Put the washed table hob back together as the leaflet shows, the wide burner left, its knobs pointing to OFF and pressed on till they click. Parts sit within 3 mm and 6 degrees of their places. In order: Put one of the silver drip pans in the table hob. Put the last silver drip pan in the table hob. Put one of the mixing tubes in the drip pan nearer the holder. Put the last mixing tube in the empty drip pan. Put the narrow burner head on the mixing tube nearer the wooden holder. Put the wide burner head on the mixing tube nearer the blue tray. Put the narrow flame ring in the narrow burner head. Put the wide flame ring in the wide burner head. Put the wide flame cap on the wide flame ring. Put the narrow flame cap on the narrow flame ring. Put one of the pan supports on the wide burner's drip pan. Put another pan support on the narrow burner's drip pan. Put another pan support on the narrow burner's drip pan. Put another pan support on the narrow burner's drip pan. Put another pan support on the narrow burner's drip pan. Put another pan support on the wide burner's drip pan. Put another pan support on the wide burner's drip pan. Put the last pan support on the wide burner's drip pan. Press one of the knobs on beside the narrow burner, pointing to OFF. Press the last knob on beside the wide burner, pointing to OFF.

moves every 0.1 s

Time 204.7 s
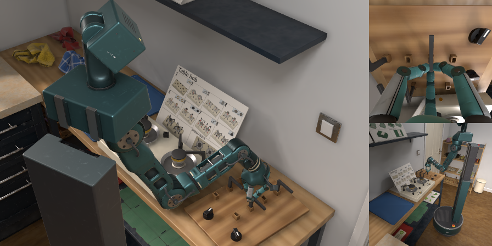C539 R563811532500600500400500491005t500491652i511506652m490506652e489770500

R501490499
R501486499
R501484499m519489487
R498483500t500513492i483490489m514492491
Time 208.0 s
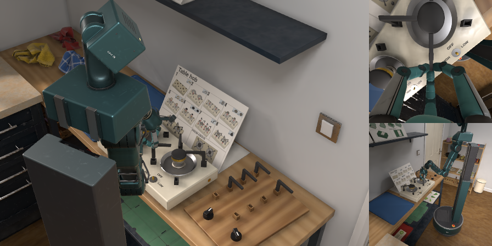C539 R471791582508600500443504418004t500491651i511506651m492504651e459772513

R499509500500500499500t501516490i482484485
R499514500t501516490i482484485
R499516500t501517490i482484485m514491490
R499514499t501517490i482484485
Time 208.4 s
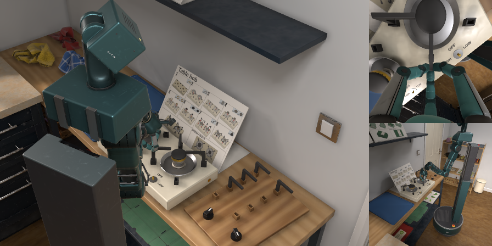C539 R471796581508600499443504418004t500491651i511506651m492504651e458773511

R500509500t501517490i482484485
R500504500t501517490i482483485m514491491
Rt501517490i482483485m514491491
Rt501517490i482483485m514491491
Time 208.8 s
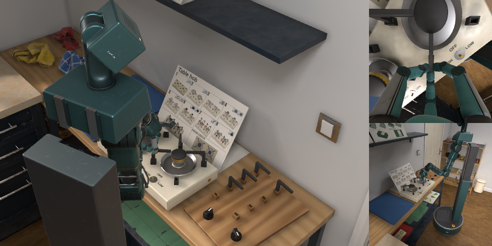C539 R471798581508600500443505418004t500491651i511506651m492504651e458773509

Rt501517490i482483485m514491491
R500501500t501513493i485488490m510493494
Rt500504498i495495497m504498498
R501500500t500499500i501500500m499500500
Rt500499500
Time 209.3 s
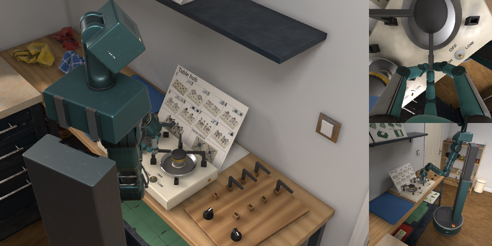C539 R471798581509600500443505418007t500489652i512507652m491505652e458773509

R500499500t500498500i501501500m498501500
R500499500i501501500m498501500
R500497500t500494500i505503500m493504500
R502488500t500487500i512507500m489507500
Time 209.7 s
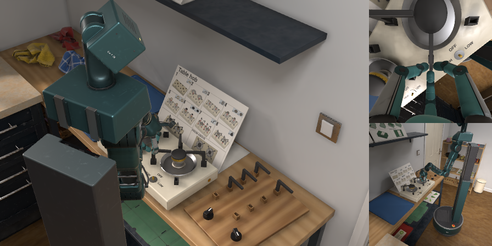C539 R471797581509600500443504418014t500485652i515509652m488507652e458773510

R505480498500502500500t500487500m488507500
R517478494499506498500i507504501m491505501
R531482490499511497500i502501501
R546488485498516494500
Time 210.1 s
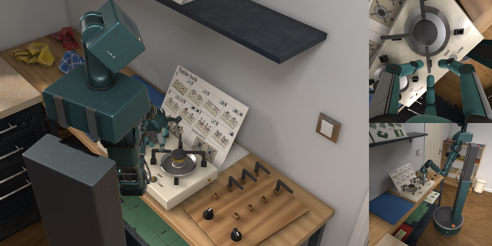C539 R480789578511599498435506424036t500474652i524514653m478513652e460772513

R556493482497520492500
R561497480495522490500
R563499480494523489500
R563501480494523489500t500499501
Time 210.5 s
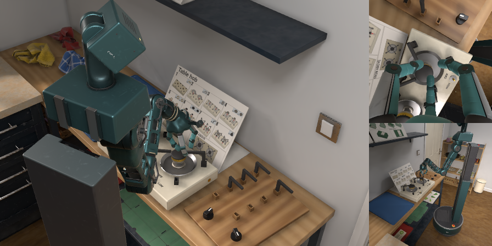C539 R506788570522597486416512448036t500474652i523513653m477513652e465771515

R563502480493522489500
R563506480492521489500
R562509481492520490500
R556515482493518491500
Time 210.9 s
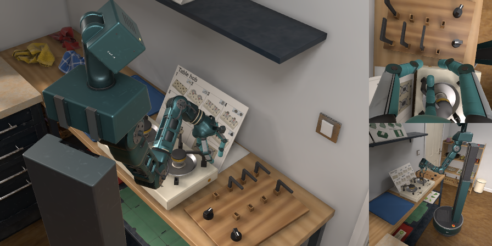C539 R528790562527592470406518470037t500473653i523513653m477513652e473768519

R549520485494515493500
R536525489496510495500
R523527493497506496500
R511524497
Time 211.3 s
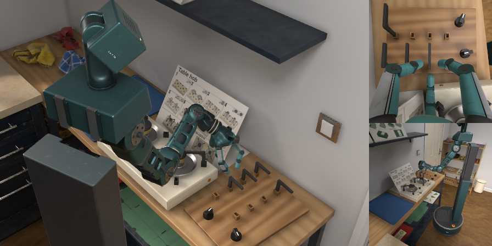C539 R545800557528587459404524485037t500473653i523513653m477513652e480766521

R504518499
R500510500
hold
hold
hold
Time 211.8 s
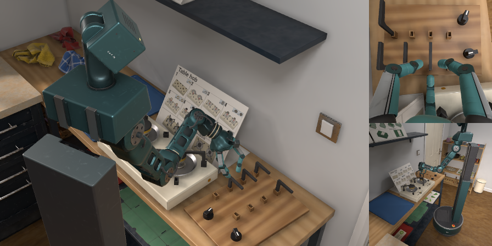C539 R545804557529587459404525485037t500473653i523513653m477513652e480766521

hold
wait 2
R500505501t500506500i495497500m504498500
R499510501500501500500
R499515501t500506500i495497500m504498500
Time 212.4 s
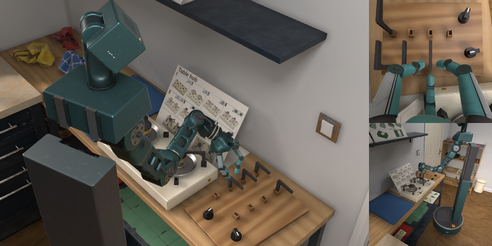C539 R545806557529587459404525486029t500478653i520511653m480512652e480766521

R500517501t500506500i495497500m504497500
R500514500t500506500i495497500m504498500
R500509500t500506500i495497500m504497500
R500505500t500506500i495497500m505497500
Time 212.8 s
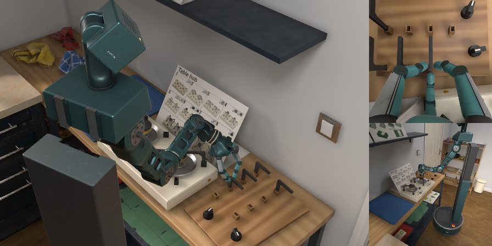C539 R545811557529587459404525486018t500484653i515509653m484509653e480766521

Rt500506500i495497500
R500500500t500506500i495497500m505497500
Ri494497500m505497500
Rt500501499i499499499m505497500
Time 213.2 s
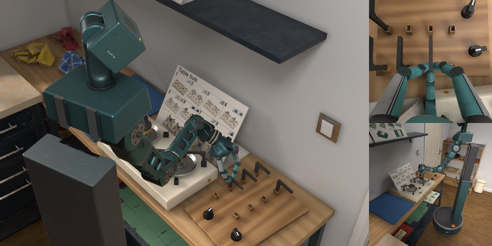C539 R545812557529587459404525486008t500488654i511507654m489506653e480766521

Rt500504498i496497498m502499499
Rt500511495i488493493m509495494
Rt500516492i480488488m516491489
Ri481489488m515491490
Rm514492491
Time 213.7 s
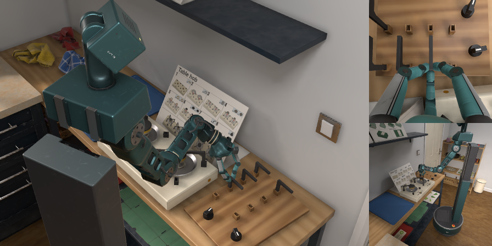C539 R545812557528587459404525486005t500490653i511506653m491505652e480766521

hold
hold
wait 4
R501496499
R501491499500500499500
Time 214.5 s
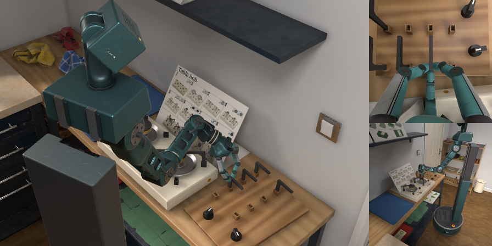C539 R545811557528587459404525486005t500490653i511506654m491505652e480766521

R500489499i482489488m513493492
R500489499t500515492i481488488m514492492
R500488500500499499500t500514492i482488488m513493492
R500485500501501498500i482488488
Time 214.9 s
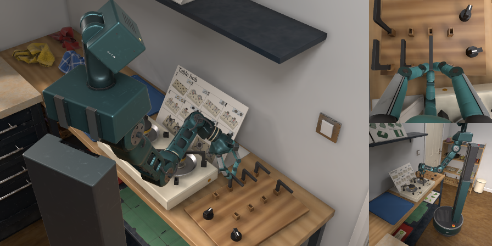C539 R545807557529587460404526485005t500490653i511506653m491505652e479766520

R498482499507507494500i482488488
R496478499513515490500i482488488m511494493
R492477498521523485500t500515492i481487487m512493492
R489478498527528482500t501516491i479486485m514492491
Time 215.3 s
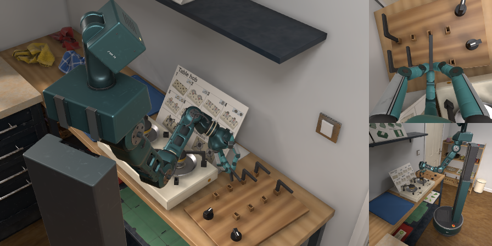C539 R544800557533588467407536503005t500490653i511506653m492505651e478767519

R486482497531529482500t501518489i477485483m516491489
R486485497533528483500t501519489i476484482m517490489
R485488497536526484500t501519489i477484482
R485490497538525485500i477484482
